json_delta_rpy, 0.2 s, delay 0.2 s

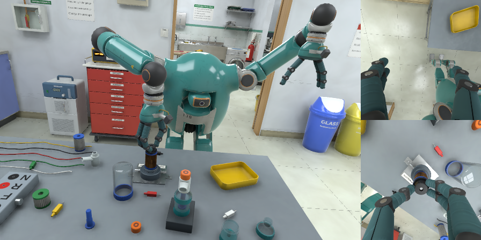R 550 -191 128, 0 0 -100, 73 -68 0, 21, tips 0 -20 146, 12 18 147, -12 19 147. L 376 357 337, 0 0 -100, 0 -100 0, 126, tips 0 75 145, 12 -74 147, -12 -74 147. Base. Camera 1200 -143 500, -92 6 -39, 2 100 8

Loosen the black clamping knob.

{"right": {"position": {"x": 0.1, "y": -0.5, "z": 0.2}, "rotation": {"roll": 0.0, "pitch": 0.1, "yaw": 24.6}, "grip": 0.01, "thumb": {"thumb_x": 0.0, "thumb_y": 7.7, "thumb_z": -6.6}, "index": {"index_x": 0.0, "index_y": -7.3, "index_z": -3.8}, "middle": {"middle_x": 0.0, "middle_y": -7.1, "middle_z": -4.4}}}
